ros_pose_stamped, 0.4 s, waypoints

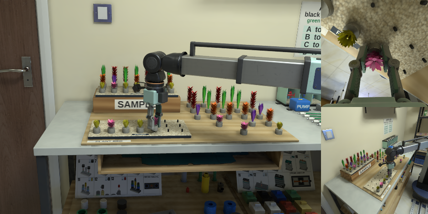R 732 -386 54, 0 0 -100, -70 -71 0, 26. Base. Camera 836 690 445, -11 -95 -29, -99 11 3
pose: {position: {x: 0.7316, y: -0.3861, z: 0.0537}, orientation: {x: 0.925, y: -0.381, z: -0.001, w: 0.000}}
gripper: {position: 0.0258}
base: {forward: 0.0000, left: 0.0000, turn_left: 0.000}

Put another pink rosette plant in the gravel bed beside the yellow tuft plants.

pose: {position: {x: 0.7317, y: -0.3860, z: 0.0411}, orientation: {x: 0.925, y: -0.381, z: 0.000, w: 0.000}}
gripper: {position: 0.0439}
base: {forward: -0.0002, left: 0.0000, turn_left: 0.000}
